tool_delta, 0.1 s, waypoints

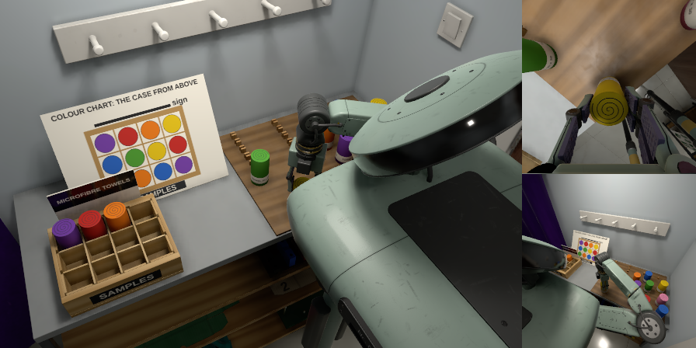R 128 826 729, 0 100 0, 96 0 -29, 50. Base. Camera 1709, 2 73 69, 100 -2 0

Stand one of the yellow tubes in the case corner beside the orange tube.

R500500480500500501492 B500500500
